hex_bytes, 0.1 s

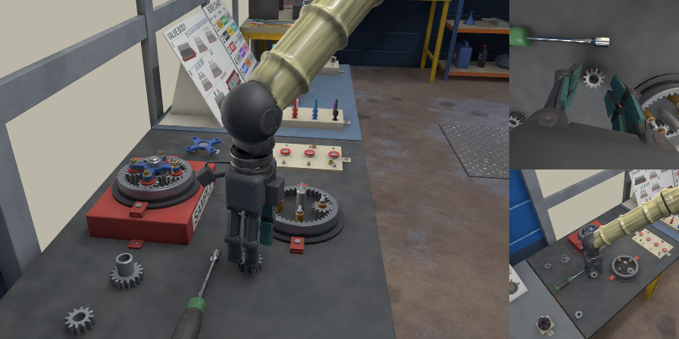R -6 460 597, -1 100 0, 38 0 92, 52. Base. Camera 509, 0 47 88, 100 0 0

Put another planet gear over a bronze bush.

8027FD8458008008008A3800800800
